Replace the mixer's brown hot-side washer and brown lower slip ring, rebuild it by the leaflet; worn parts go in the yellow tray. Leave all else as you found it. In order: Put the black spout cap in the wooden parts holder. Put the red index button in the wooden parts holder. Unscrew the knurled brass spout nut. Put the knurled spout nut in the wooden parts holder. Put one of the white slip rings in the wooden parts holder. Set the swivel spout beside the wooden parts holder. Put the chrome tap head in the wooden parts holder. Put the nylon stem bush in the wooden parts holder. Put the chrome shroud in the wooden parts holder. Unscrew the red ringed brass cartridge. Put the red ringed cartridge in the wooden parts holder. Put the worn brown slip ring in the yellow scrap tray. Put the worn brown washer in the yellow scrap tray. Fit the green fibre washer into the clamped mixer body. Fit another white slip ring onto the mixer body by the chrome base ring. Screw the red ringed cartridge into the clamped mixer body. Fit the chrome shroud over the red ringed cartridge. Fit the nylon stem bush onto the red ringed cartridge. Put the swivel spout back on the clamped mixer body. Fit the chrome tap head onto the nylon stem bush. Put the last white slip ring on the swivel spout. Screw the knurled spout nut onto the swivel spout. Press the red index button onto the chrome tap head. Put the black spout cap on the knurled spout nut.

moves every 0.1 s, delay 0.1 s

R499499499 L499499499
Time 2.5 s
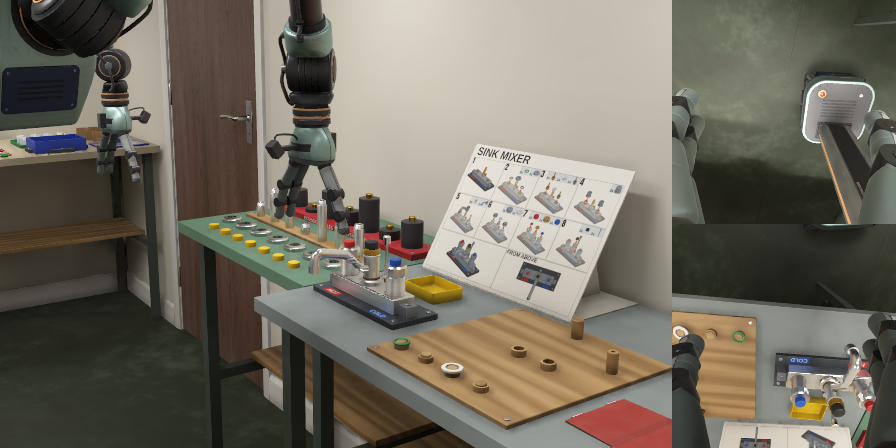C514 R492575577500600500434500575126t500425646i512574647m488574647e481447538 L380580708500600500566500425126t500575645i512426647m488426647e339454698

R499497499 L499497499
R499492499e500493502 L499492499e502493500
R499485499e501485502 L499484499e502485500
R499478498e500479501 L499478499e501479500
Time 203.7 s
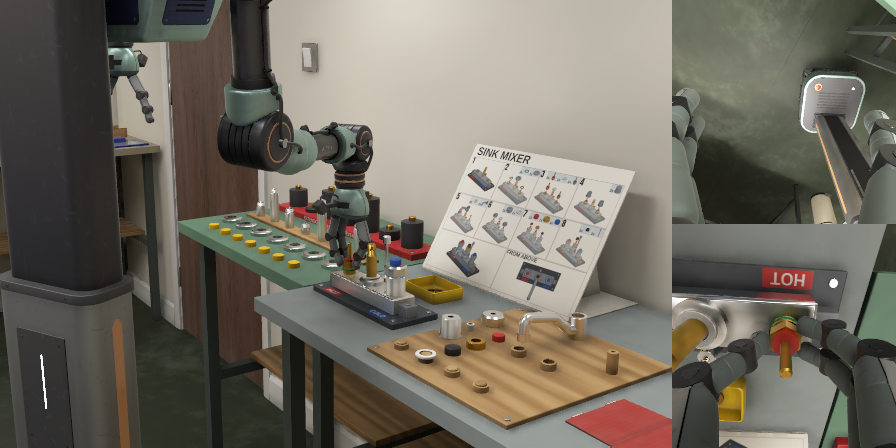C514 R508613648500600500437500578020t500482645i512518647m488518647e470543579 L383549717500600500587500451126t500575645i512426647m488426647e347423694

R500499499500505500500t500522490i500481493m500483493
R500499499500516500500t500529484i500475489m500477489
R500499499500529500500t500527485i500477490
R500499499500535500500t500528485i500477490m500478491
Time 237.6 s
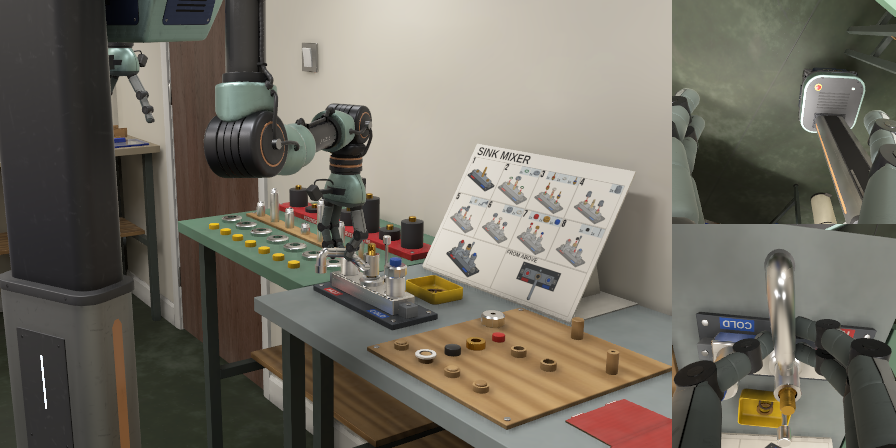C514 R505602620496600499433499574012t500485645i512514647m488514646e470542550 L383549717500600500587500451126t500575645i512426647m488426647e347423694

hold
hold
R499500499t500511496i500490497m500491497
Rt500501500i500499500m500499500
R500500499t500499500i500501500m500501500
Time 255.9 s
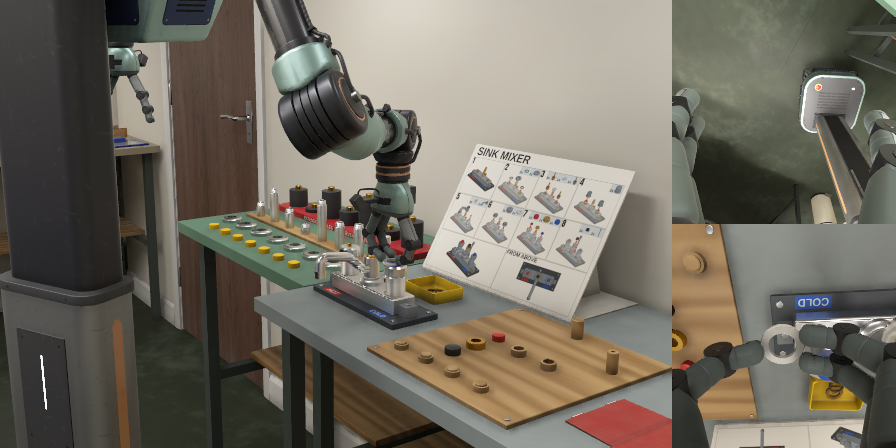C514 R525600608500600500445500584024t500477630i512519631m488518631e494534537 L383549717500600500587500451126t500575645i512426647m488426647e348423694

R487490548
R488494543
R490499536
R493505524
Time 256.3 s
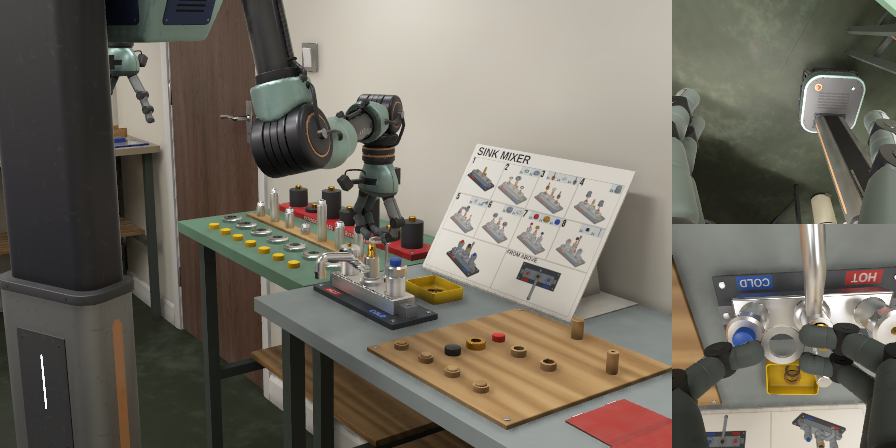C514 R520597628500600500445500584024t500477630i512519631m488518631e483542558 L383549717500600500587500451126t500575645i512426647m488426647e347423694

R496509512500500500500
R498507503
hold
R501499498
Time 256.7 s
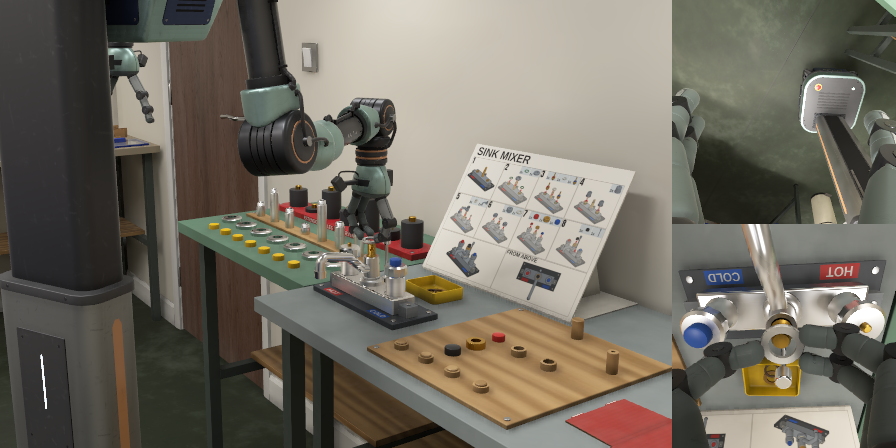C514 R518600633500600500445500584024t500477630i512519631m488518631e480543563 L383549717500600500587500451126t500575645i512426647m488426647e347423694

hold
hold
hold
R500500499
R501501499
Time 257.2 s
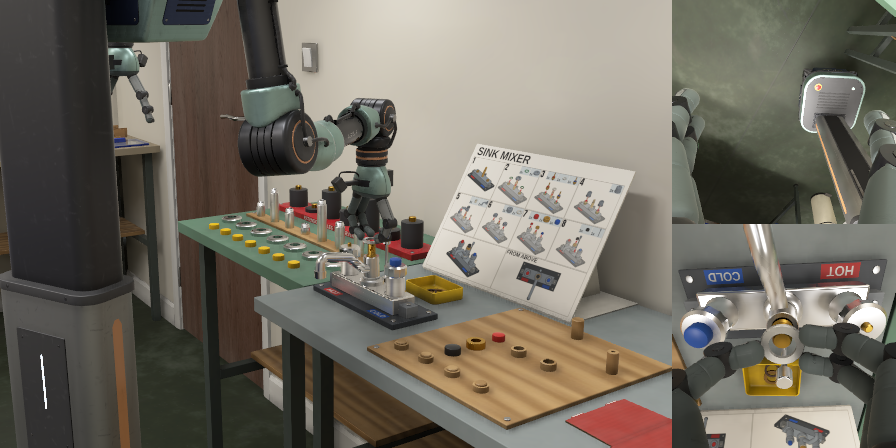C514 R518600633500600500445500584024t500477630i512519631m488518631e480543563 L383549717500600500587500451126t500575645i512426647m488426647e347423694

R501504499
R500506499
R500509499
R500510499
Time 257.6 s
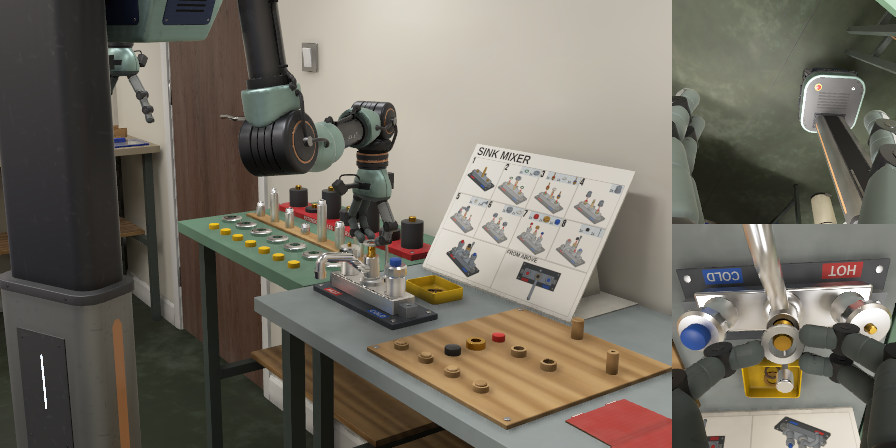C514 R518602633500600500445500584024t500477630i512519631m488518631e480543563 L383549717500600500587500451126t500575645i512426647m488426647e347423694

R500511499
R499511499
R499507499
hold
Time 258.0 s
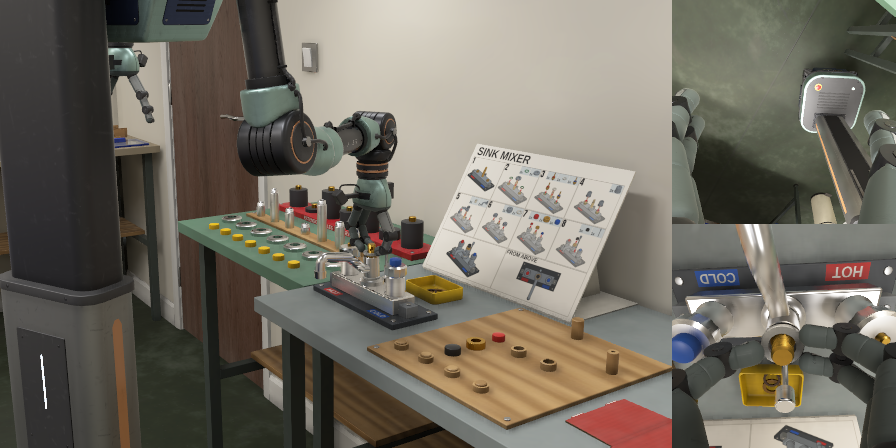C514 R518607633500600500445500584024t500477630i512519631m488518631e480543563 L383549717500600500587500451126t500575645i512426647m488426647e347423694

R500500499
hold
Rt500507497i500494497m500495498
Rt500502499i500498499m500498499
R500501499t500499500i500501500m500501500
Rt500498500i500502500m500502500
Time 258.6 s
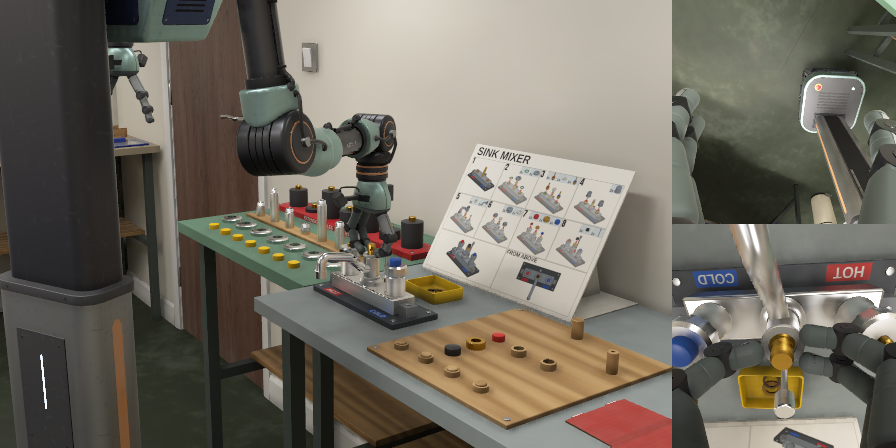C514 R519607633500600500445500584024t500477630i512519631m488518631e480543563 L383549717500600500587500451126t500575645i512426647m488426647e347423694

R500500499t500496500i500504500m500504500
R500498499t500495500i500505500m500505500
R500496499t500494500i500508500m500508500
R500488499t500496500m500507500
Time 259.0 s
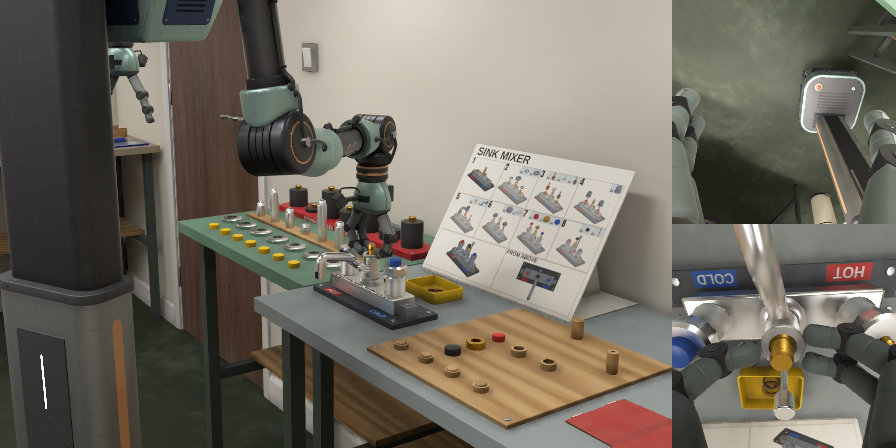C514 R519607633500600500445500584033t500473629i512523631m488523631e480543563 L383549717500600500587500451126t500575645i512426647m488426647e347423694

R500481499t500498500i500504499
R500478499
R500482498
R500489499t500501500
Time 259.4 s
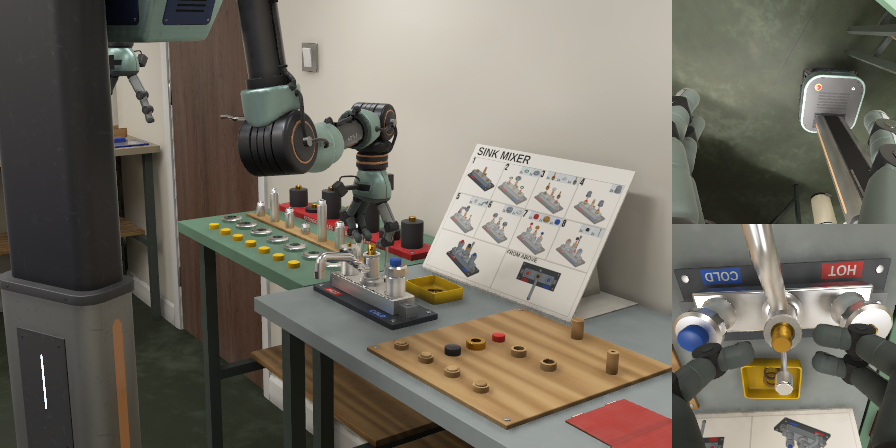C514 R518600633500600500445500584041t500470629i512528631m488529631e481543563 L383549717500600500587500451126t500575645i512426647m488426647e347423694

hold
hold
hold
Rt500498502i500502502m500502502
Rt500489510i500512510m500511510
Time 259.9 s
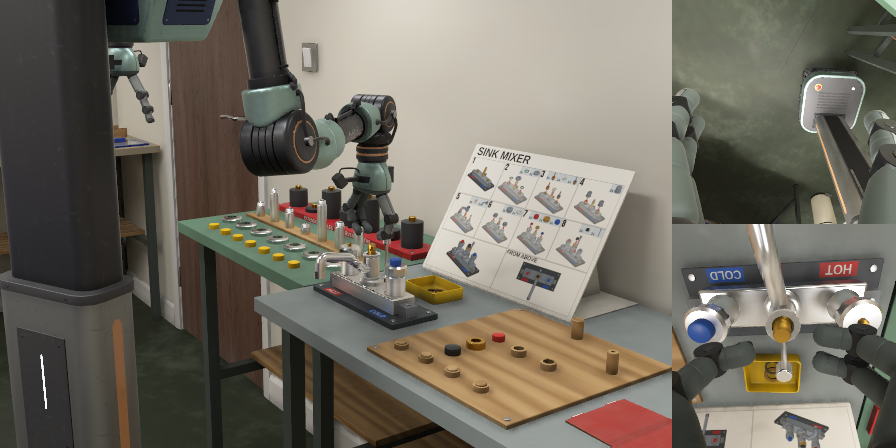C514 R518598633500600500445500584042t500470630i512529631m488529631e481543563 L383549717500600500587500451126t500575645i512426647m488426647e347423694

Rt500474517i500528516m500528516
Rt500465514i500534514m500534513
Rt500470506i500528506m500528506
Rt500479500i500516501m500516501
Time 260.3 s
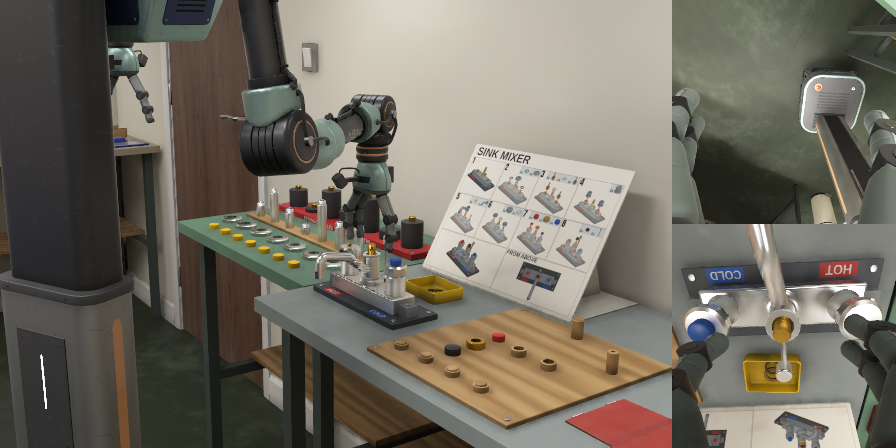C514 R518598633500600500445500584112t500435647i512564648m488564647e481543563 L383549717500600500587500451126t500575645i512426647m488426647e347423694

Rt500490498i500510499m500510499
hold
hold
R501492497t500508500i500491500m500491500
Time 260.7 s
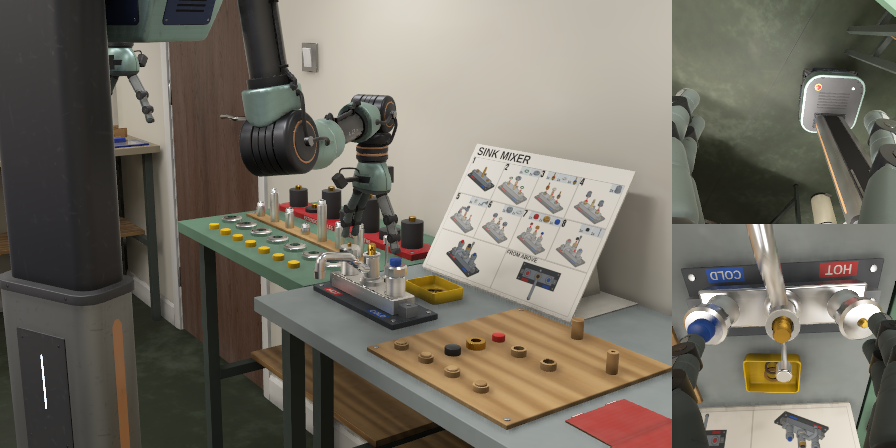C514 R518598633500600500445500584126t500426645i512574647m488574647e481543563 L383549717500600500587500451126t500575645i512426647m488426647e347423694

R503485494t500513500i500488500m500488500
R511483483t500512500i500489500m500489500
R519488471t500508499i500490499m500489499
R527493460t500506500i500489500m500489500
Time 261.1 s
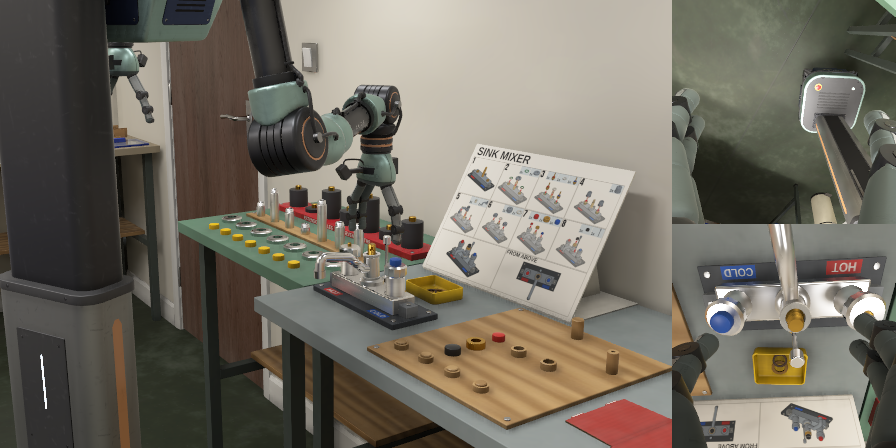C514 R523592627500600500445500583103t500439646i512560647m488560647e488541555 L383549717500600500587500451126t500575645i512426647m488426647e347423694

R531498455501500501500t500505500i500489500m500489500
R532503453t500506500i500488500m500488500
R532507453501500501500t500507500i500488500m500488500
R531512454t500508500i500488500m500488500
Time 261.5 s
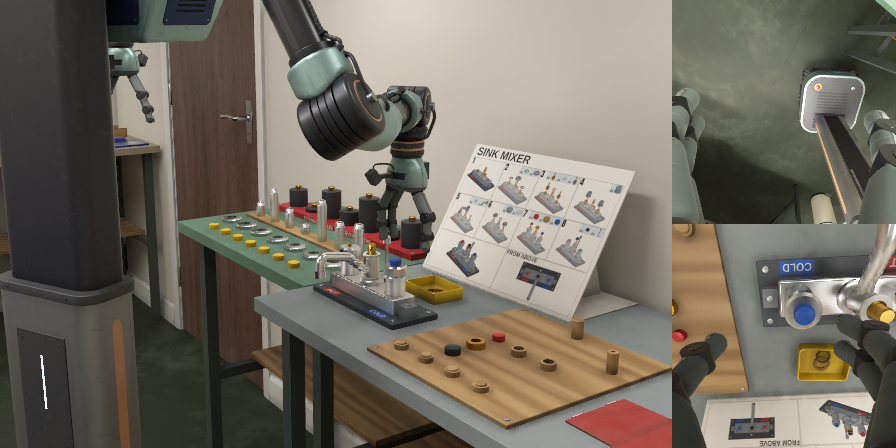C514 R536594608499600501445499583082t500447646i512546647m488545647e509525533 L383549717500600500587500451126t500575645i512426647m488426647e347423694

R531516455t500508500i500488500m500488500
R529520457501500500500t500508500i500488500m500488500
R529523458t500509500i500488500m500488500
R527526459501500500500t500509500i500495500m500495500
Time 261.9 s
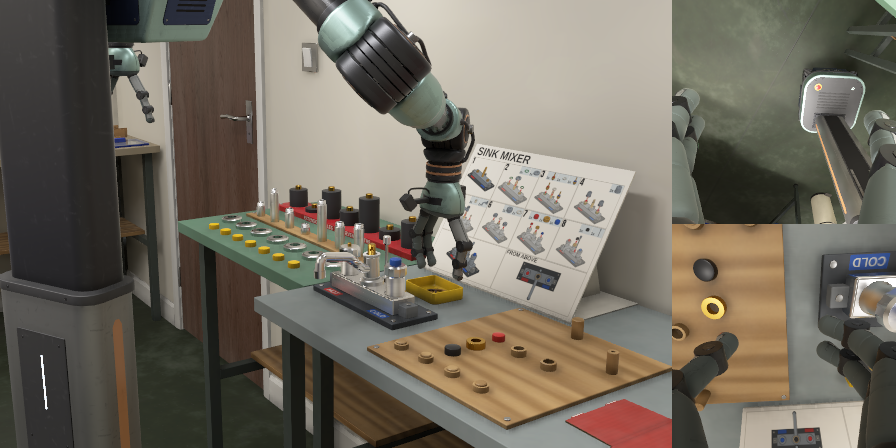C514 R549602590499600502445498583058t500456646i512532647m488531647e519510523 L383549717500600500587500451126t500575645i512426647m488426647e347423694

R526529461t500511500i500495500m500495500
R522530466t500512500i500497500
R517528474501500500500t500501500m500498500
R510524483t500504499i500494499m500494499
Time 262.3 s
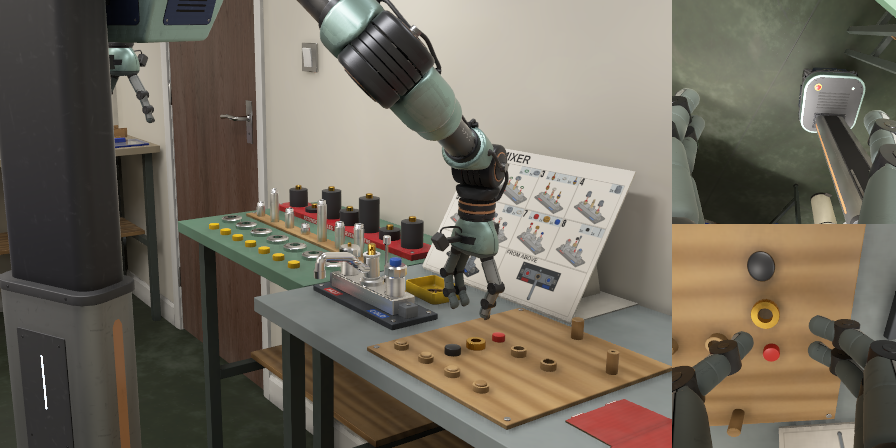C514 R559615575498600503445496583042t500468646i512527647m488527647e517512524 L383549717500600500587500451126t500575645i512426647m488426647e347423694

R504517492500500500500t500502500i500499500m500499500
R501509497t500507499i500497499m500497499
Rt500503500i500502500m500502500
Rt500503500i500499500m500499500
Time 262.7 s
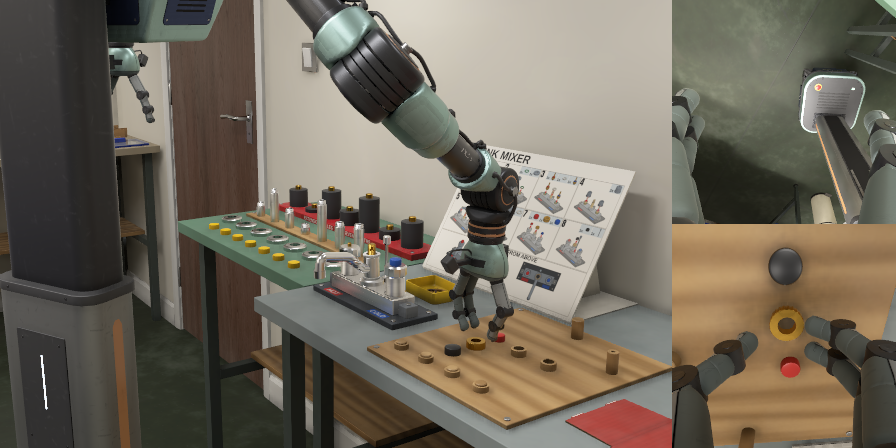C514 R561620573498600503445496583035t500472645i512524646m488524646e515515526 L383549717500600500587500451126t500575645i512426647m488426647e348423694

Ri500502500m500502500
hold
hold
R499499500
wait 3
R498505499
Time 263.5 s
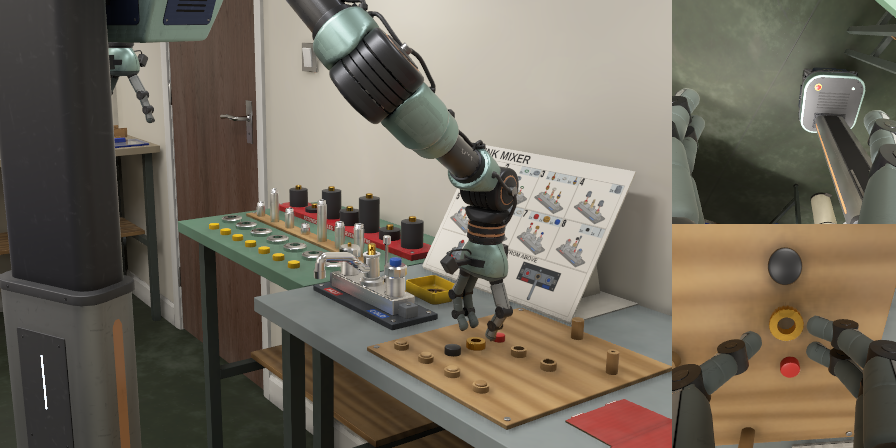C514 R561620573498600503445496584036t500473645i512526646m488526646e515515526 L383549717500600500587500451126t500575645i512426647m488426647e348423694

R497512499
R497513499
R497511499
R498506499
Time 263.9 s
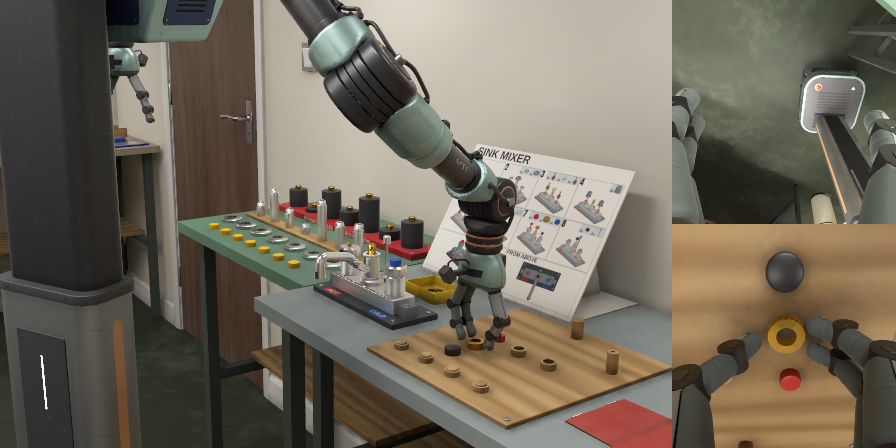C514 R560625573498600503445496583036t500473645i512526646m488526646e513519529 L383549717500600500587500451126t500575645i512426647m488426647e348423694

hold
hold
hold
Rt500504500i500496500m500496500
hold
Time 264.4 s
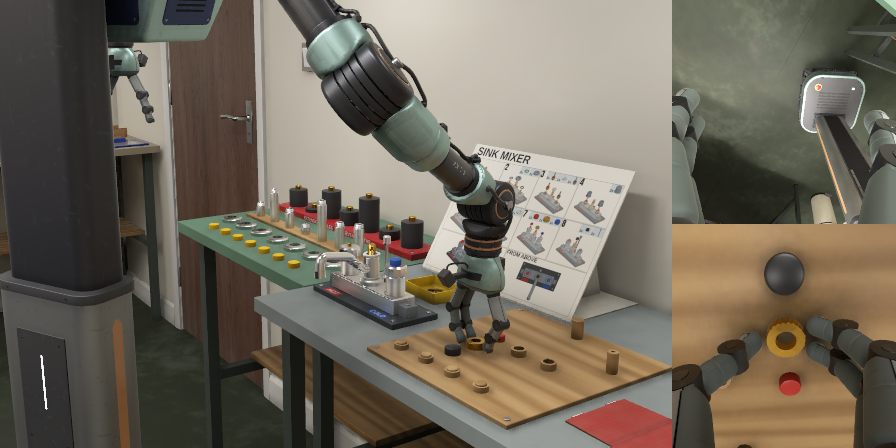C514 R560626573498600503445497583034t500474645i512525646m488525646e513520529 L383549717500600500587500451126t500575645i512426647m488426647e348423694

Ri500496500m500496500
Rt500504500i500496500m500496500
Rt500504500i500496500m500496500
Rt500504500i500496500m500496500
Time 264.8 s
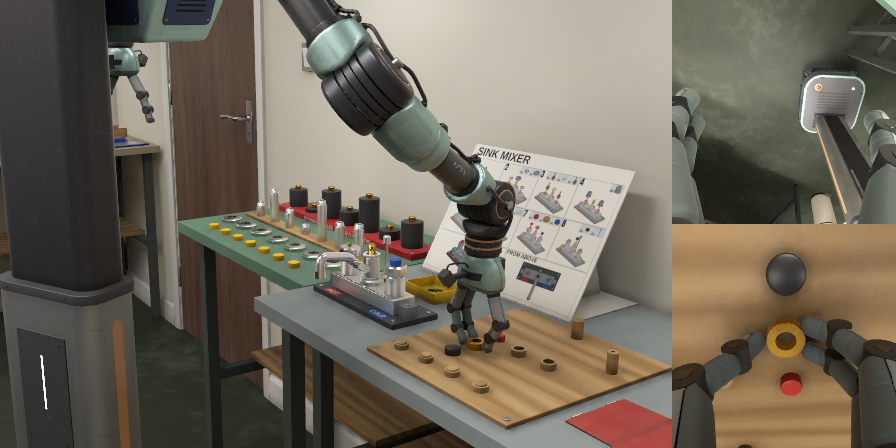C514 R560626573498600503445497583026t500477645i512520646m488520646e513520529 L383549717500600500587500451126t500575645i512426647m488426647e348423694

Rt500502500i500496500m500496500
Ri500499500m500499500
Rt500508497i500496498m500496498
Rt500513495i500492497m500493497
R498496501t500513495m500492497
R497488503501497500500t500512496i500492497
R493478509500493500500m500492498
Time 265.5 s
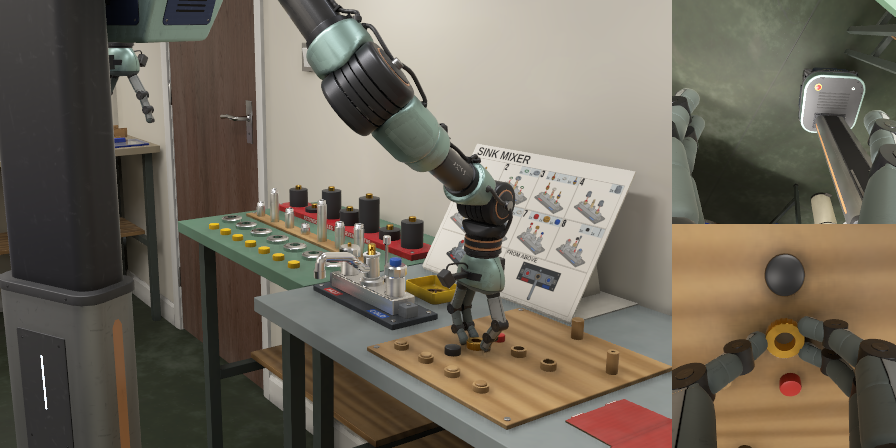C514 R560625574498600503445496583023t500479644i512519646m488519646e513519528 L383549717500600500587500451126t500575645i512426647m488426647e348423694

R486469518500488500500
R481464526500484500500
R477464531499482500500
R474467535499482500500
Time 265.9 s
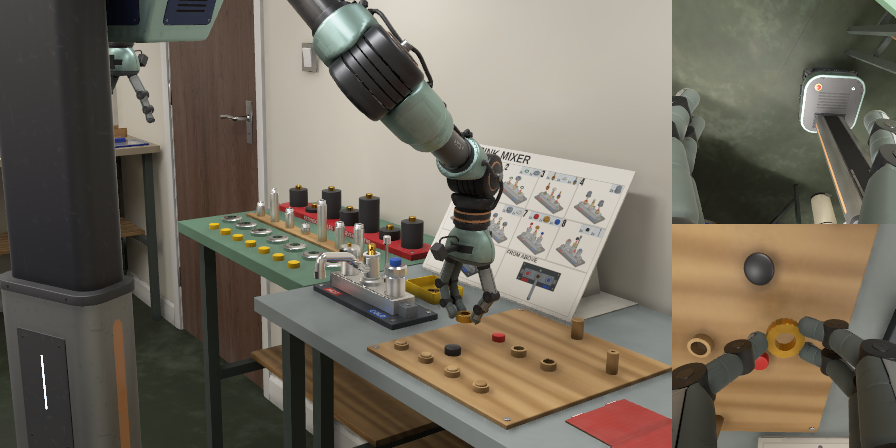C514 R554612582498600502430497571023t500479644i512519646m488519646e516513524 L383549717500600500587500451126t500575645i512426647m488426647e348423694

R473472538500482500500
R472475541500482500500
R471479542500482499500
R470482542500482499500
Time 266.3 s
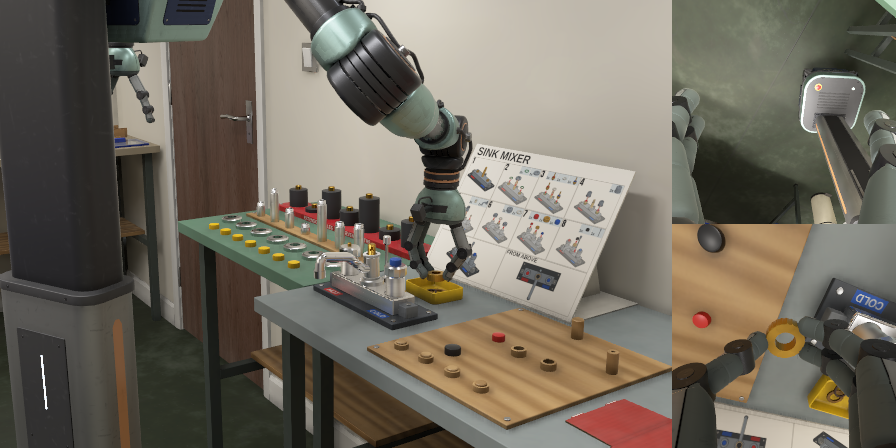C514 R542601599498600501414498550023t500479644i512519646m488519646e511521529 L383549717500600500587500451126t500575645i512426647m488426647e348423694

R469483543500481500500
R469485543500481500500
R469488543500482499500t500511497i500491498m500491497
R470492542500483499500
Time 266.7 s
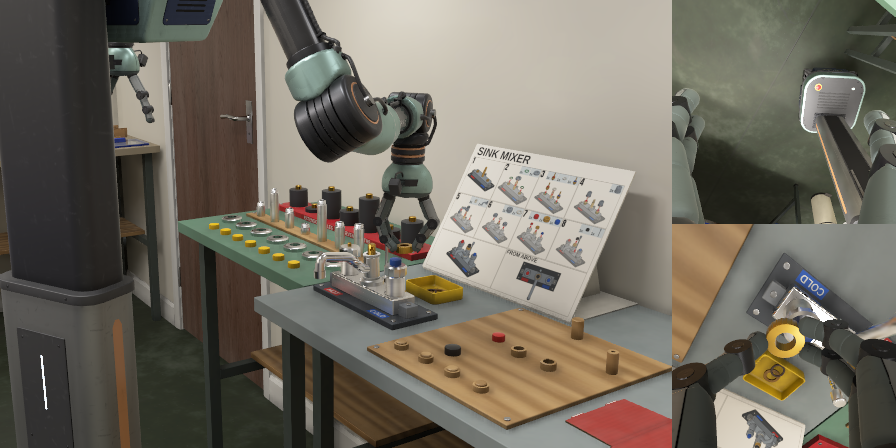C514 R529594617499600501403499525023t500479644i512519646m488519646e496536546 L383549717500600500587500451126t500575645i512426647m488426647e348423694

R474497537499485499500
R480503528499488500500
R487508516500491500500
R494508506501495500500
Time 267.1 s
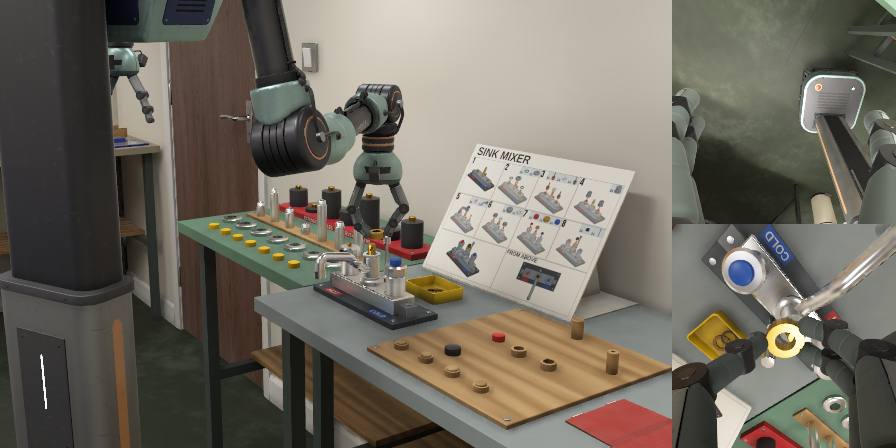C514 R519594631500600499400500505023t500479645i512519646m488519646e482543562 L383549717500600500587500451126t500575645i512426647m488426647e347423694

R499504501
hold
hold
hold
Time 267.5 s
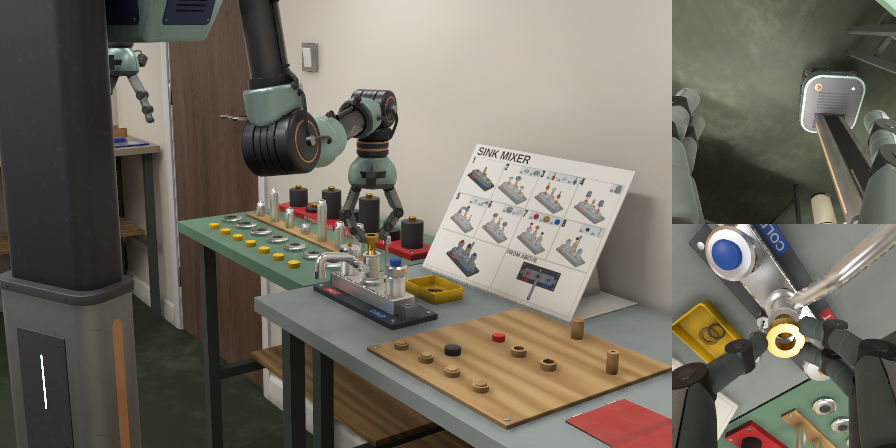C514 R519596632500600500400500502023t500479645i512519646m488519646e482543562 L383549717500600500587500451126t500575645i512426647m488426647e347423694

hold
R500500499
R500501498
R500505498500499500500
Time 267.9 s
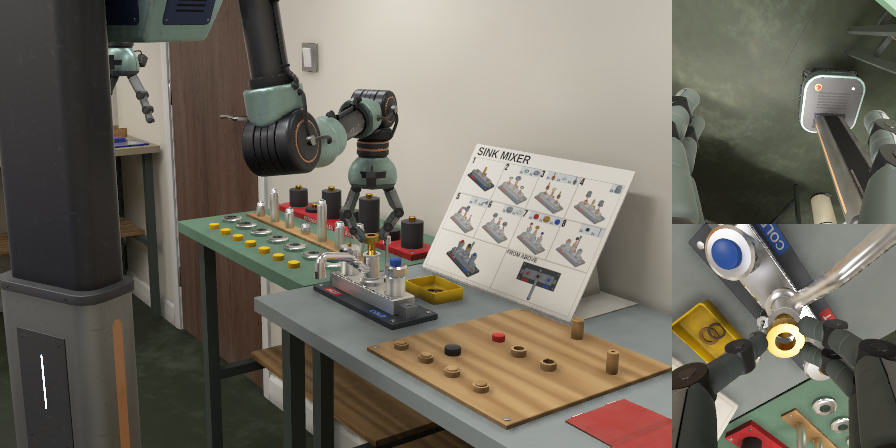C514 R519596633500600500400500502023t500479645i512519646m488519646e482543562 L383549717500600500587500451126t500575645i512426647m488426647e347423694

R500509498
R500510499
R500509499
R500505499
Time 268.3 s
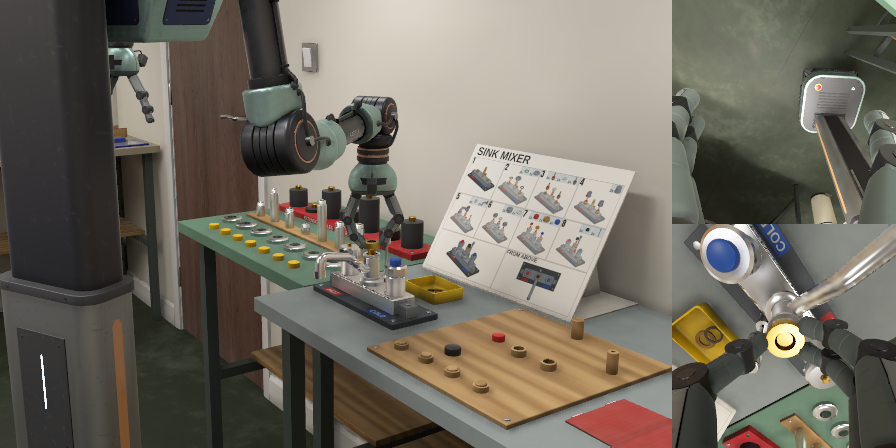C514 R519600632500600500400500501023t500479645i512519646m488519646e481543562 L383549717500600500587500451126t500575645i512426647m488426647e347423694

hold
hold
R500500499500522499500
R500500499500544499500
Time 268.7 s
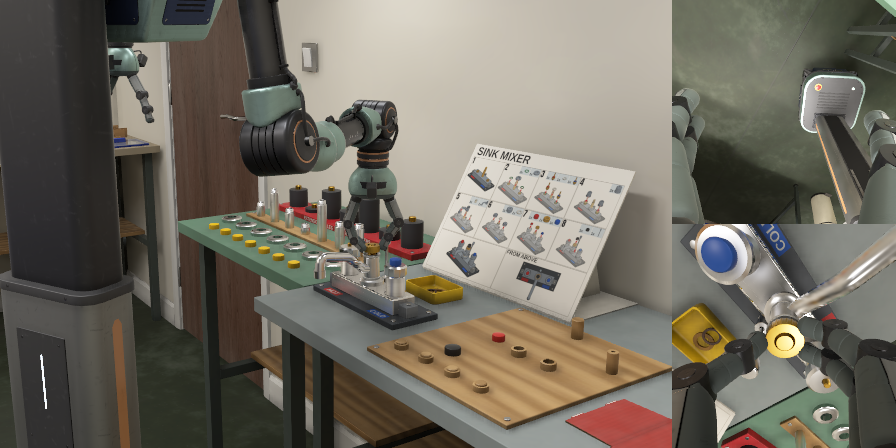C514 R519601632500600500400500504023t500479645i512519646m488519646e481543562 L383549717500600500587500451126t500575645i512426647m488426647e347423694

R500500499500553500500
R500500498500554500500
R500500498500554500500
R500501499500554500500
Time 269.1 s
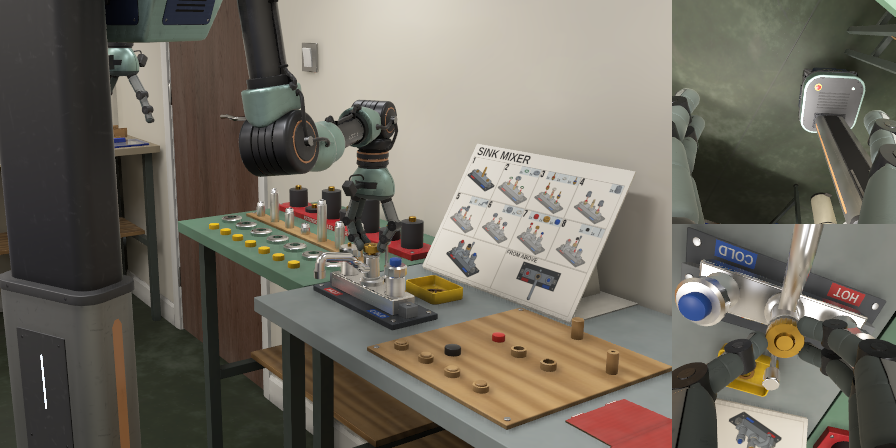C514 R519601632500600500431500572023t500479645i512518646m488519646e481543562 L383549717500600500587500451126t500575645i512426647m488426647e347423694

R500501499500553500500
R499500499500550499500
R499500499500531499500
R500500499500513500500
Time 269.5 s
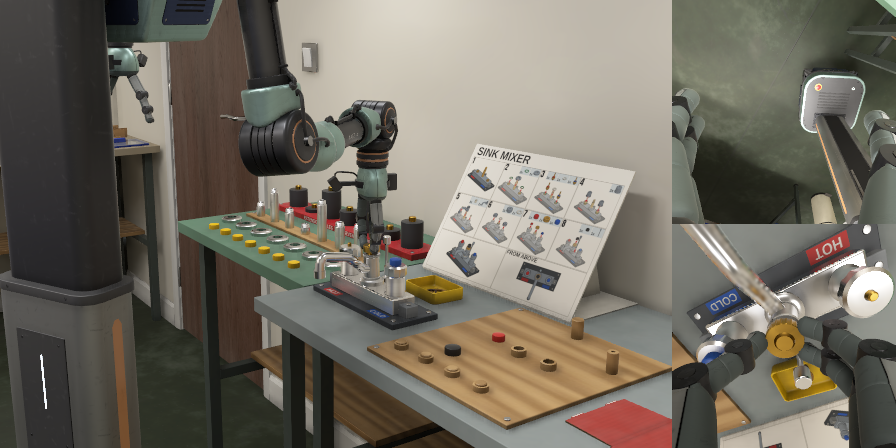C514 R518601632500600500497500600023t500479645i512518646m488518646e480543562 L383549717500600500587500451126t500575645i512426647m488426647e347423694

hold
hold
R500500499500498500500t500509497i500494498m500494498
Rt500503499i500498499m500498499
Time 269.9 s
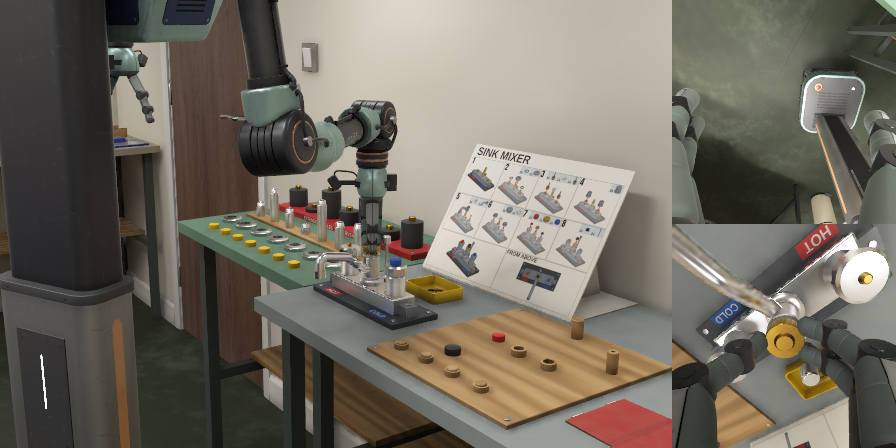C514 R518601632500600500501500600023t500479645i512518646m488518646e481543562 L383549717500600500587500451126t500575645i512426647m488426647e347423694

R500501499500497500500t500499500i500501500m500501500
R500501499500494500500t500498500i500502500m500502500
R500501499500477500500t500497500i500503500m500503500
R500500499500459500500t500498500i500502500
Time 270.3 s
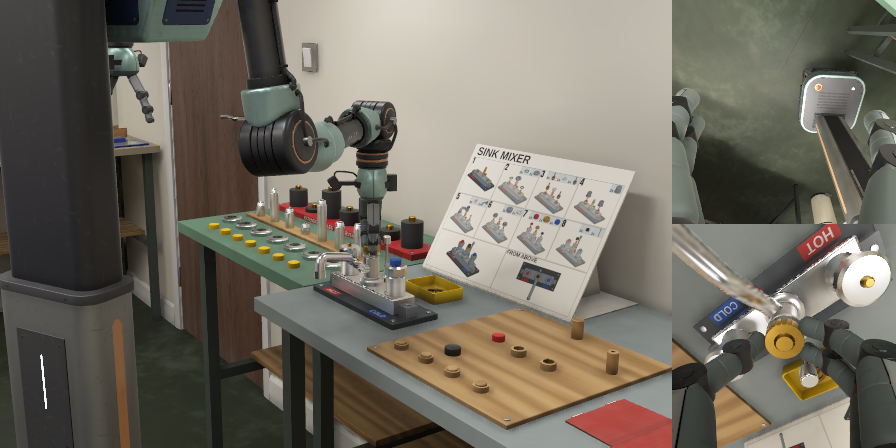C514 R518601632500600500492500600027t500476645i512520646m488520646e480543562 L383549717500600500587500451126t500575645i512426647m488426647e347423694

R500500498500450500500
R499500498500452500500i500502500
R494500494500469500500m500501500
R490500488500488500500m500501501
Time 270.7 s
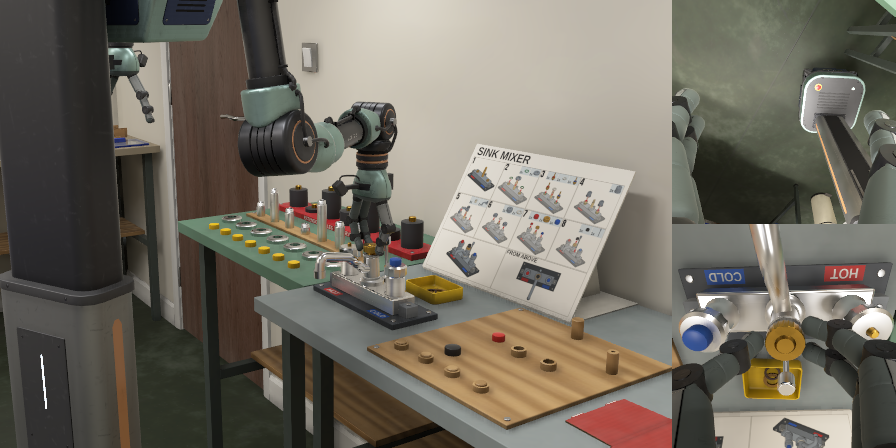C514 R518601632500600500432500573030t500475645i512523646m488522646e480543561 L383549717500600500587500451126t500575645i512426647m488426647e347423694

R497499484
R508499484
R518500496
R522501509m500492498
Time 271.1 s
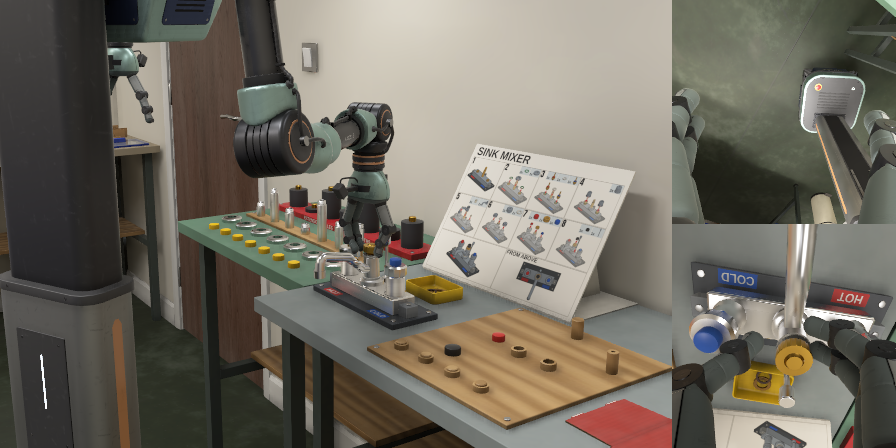C514 R518601627500600500429500570036t500475645i512523646m488533648e482542557 L382549717500600500587500451126t500575645i512426647m488426647e347423694

R517500521m500486497
R507500526m500484497
R493501519i500492499m500491498
R481500507m500499500
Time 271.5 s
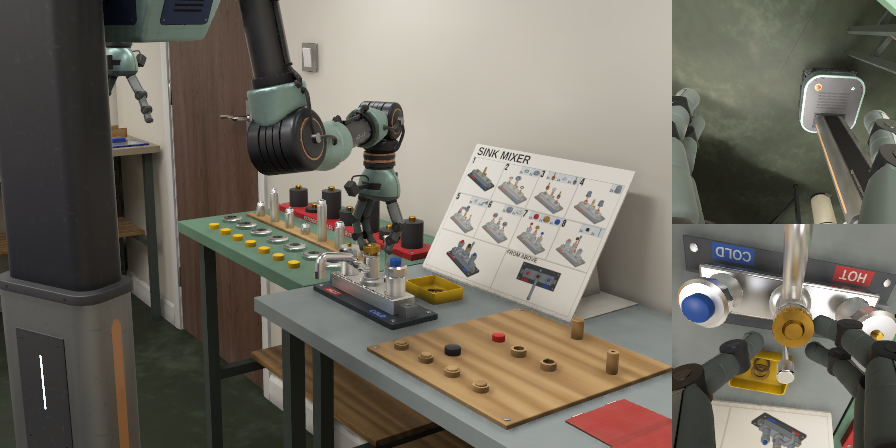C514 R522602636500600500429500570032t500475645i512526647m488521646e482543567 L383549717500600500587500451126t500575645i512426647m488426647e348423694

R474498493i500499500m500503501
R473498483
R481499477t500510499
R497499477t500512498
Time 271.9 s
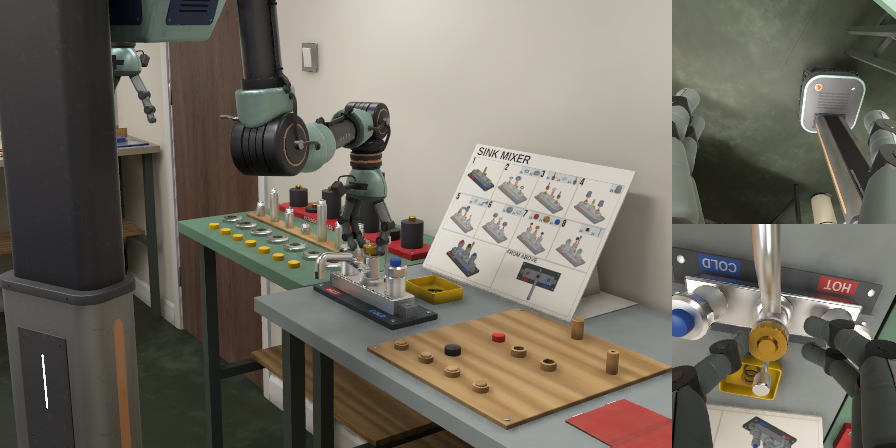C514 R513602632500600500429501570038t500468646i512524646m488523646e474543561 L383549717500600500587500451126t500575645i512426647m488426647e347423694

R513500482t500506499m500501500
R522500490t500501500
R525500503t500498500
R525500514
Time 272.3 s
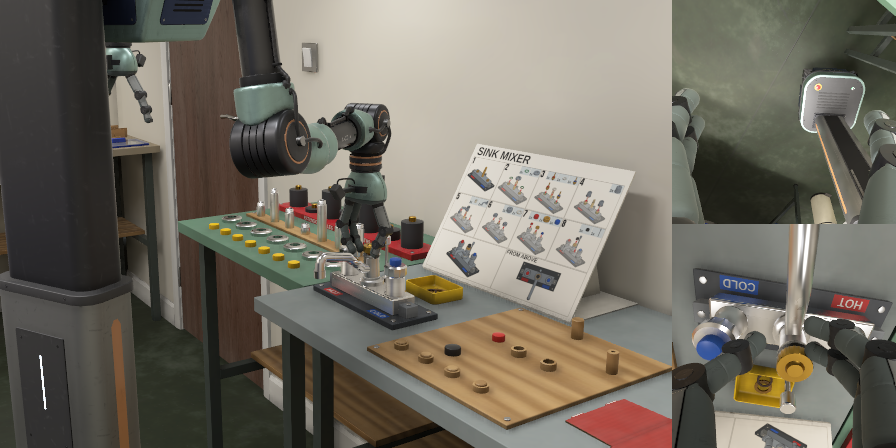C514 R517601626500600500429500570034t500477645i512524646m488532648e482542557 L382549717500600500587500451126t500575645i512426647m488426647e348423694

R517500522m500487498
R506500525m500486498
R492501518i500491499m500493499
R480500506m500499500
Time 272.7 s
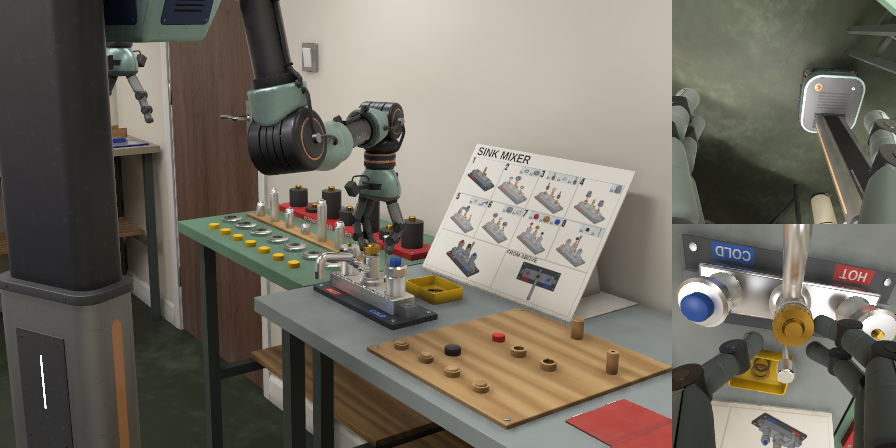C514 R522602636500600500429500570033t500475645i512526647m488523646e482543567 L383549717500600500587500451126t500575645i512426647m488426647e348423694

R474499493i500498500m500502501
R473499483
R481499477t500509499i500501500
R496498477t500512498m500501500
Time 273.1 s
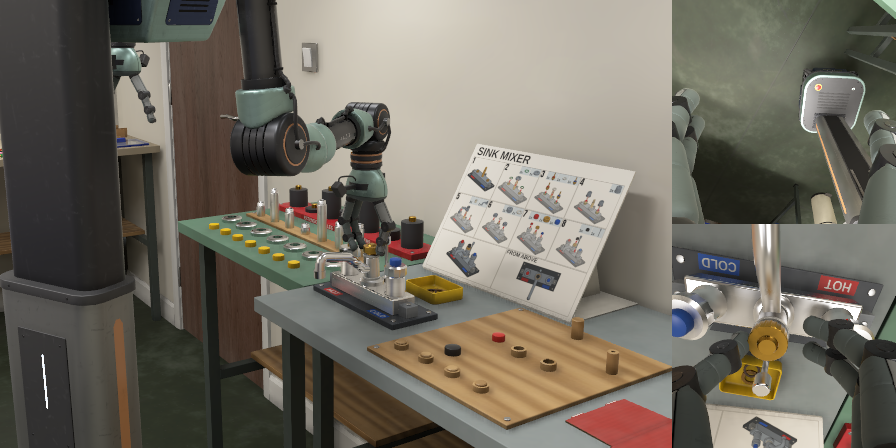C514 R513602632500600499429501570038t500468646i512523647m488523647e474543561 L384549717500600500587500451126t500575645i512426647m488426647e347423694

R513499482t500506499
R522501490t500501500
R525501502
R525500513t500498500m500496499
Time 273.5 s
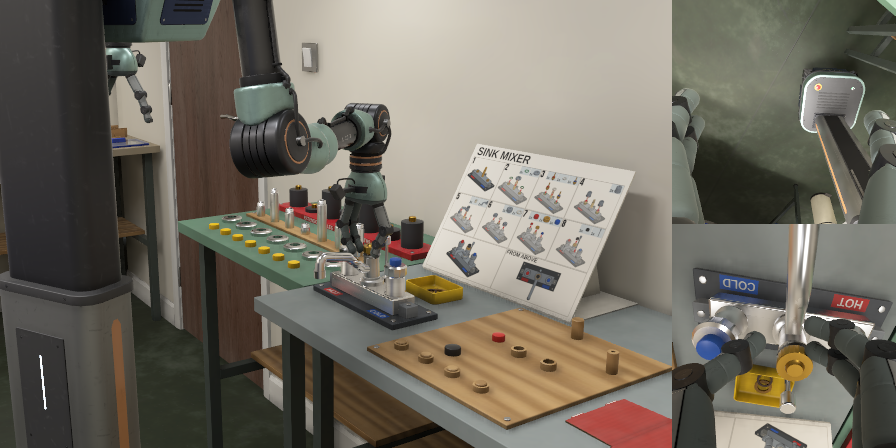C514 R517602627500600500429500570034t500476645i512524647m488532648e482542557 L382549717500600500587500451126t500575645i512426647m488426647e347423694

R517500522t500499500m500487498
R506500525m500485497
R492500518i500491499m500493499
R480499506m500499500
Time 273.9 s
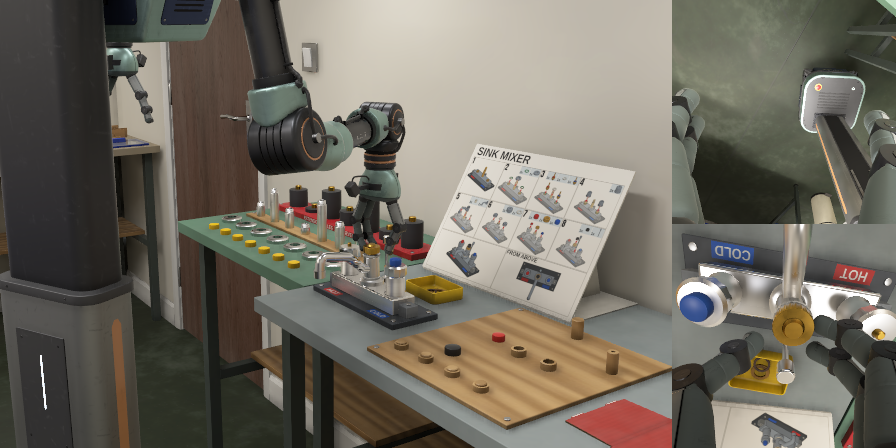C514 R522602636500600500429500570032t500475645i512526647m488522646e482543567 L383549717500600500587500451126t500575645i512426647m488426647e348423694

R474499493i500498500m500502501
R473499483
R480500476t500509499i500501500
R496499477t500512498
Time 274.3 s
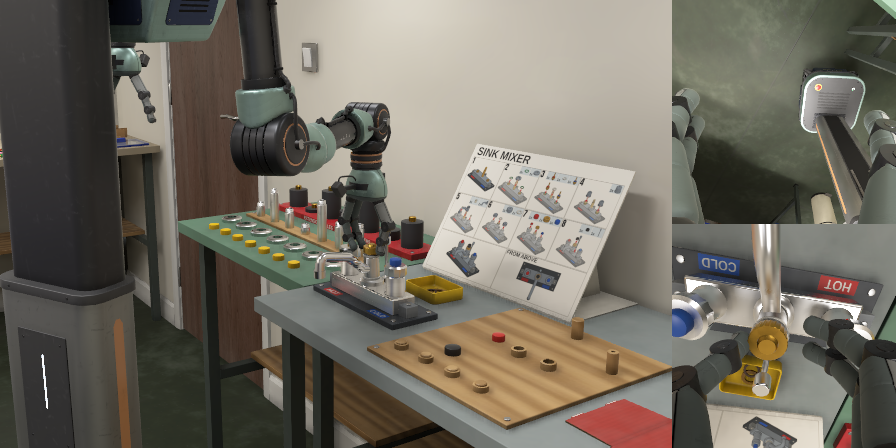C514 R513602632500600499429501570038t500468647i512523647m488523647e474543561 L384549717500600500587500451126t500575645i512426647m488426647e347423694

R512499482t500506499
R522500490t500501500
R525501502t500498500
R526500513
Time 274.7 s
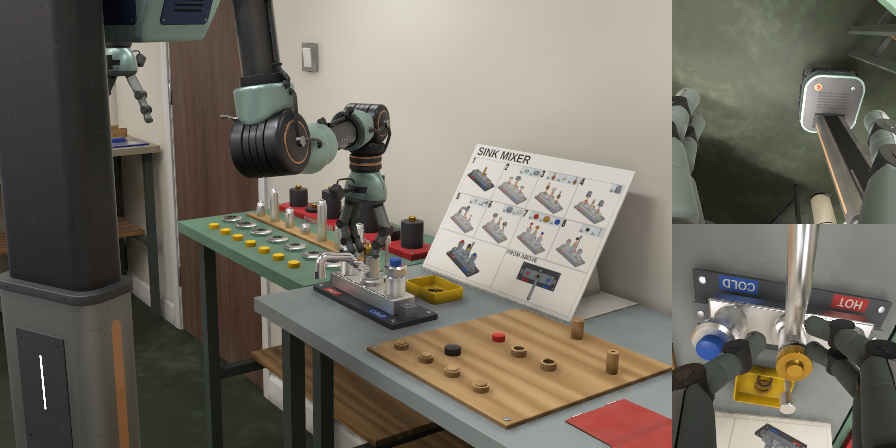C514 R517602626500600500429500570034t500477645i512524647m488532648e482542557 L382549717500600500587500451126t500575645i512426647m488426647e347423694

R518500523m500488498
R506500526i500496499m500485497
R491501517i500490498m500493498
R479500506m500499500
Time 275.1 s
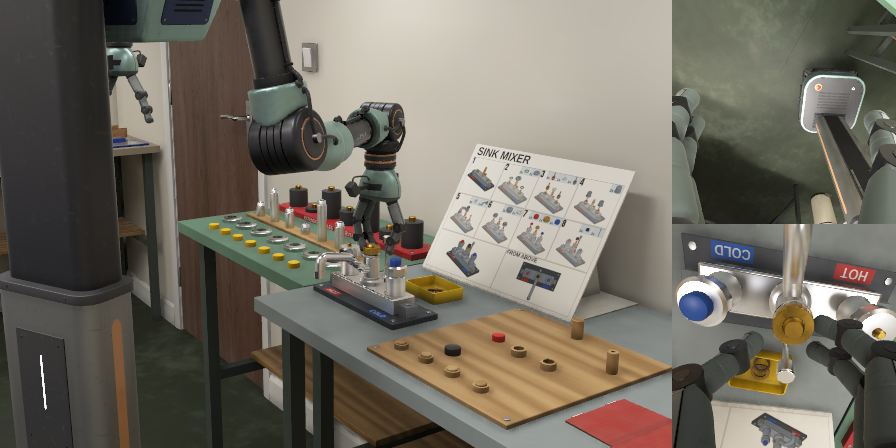C514 R522602636500600500429500570032t500475645i512526647m488523646e482543567 L383549717500600500587500451126t500575645i512426647m488426647e348423694

R474499493i500499500m500502501
R473499483
R481499477t500510499
R497498477t500512498
